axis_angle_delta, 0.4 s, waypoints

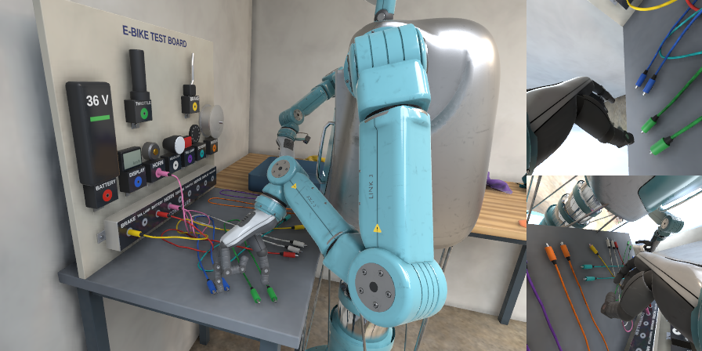R 310 -194 115, 33 9 -94, -37 93 -4, 12, tips 17 28 106, 18 66 108, 6 43 74. L 258 275 57, -19 28 -94, -81 -58 0, 49, tips 15 -3 125, 15 -90 125, 7 -44 74. Base. Camera 92 738 429, 26 -92 -30, -96 -29 4

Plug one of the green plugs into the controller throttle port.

right position: 0.0 0.0 0.0; gripper: 1.3; thumb: 0.0 0.0 0.0; index: 0.0 0.0 0.0; middle: 0.0 0.0 0.1
left position: 0.7 -1.4 -4.1; rotation: 0.70 0.66 0.29 4.4; gripper: 4.9; thumb: 0.0 -0.1 0.0; index: 0.0 0.1 0.0; middle: 0.0 0.0 0.0
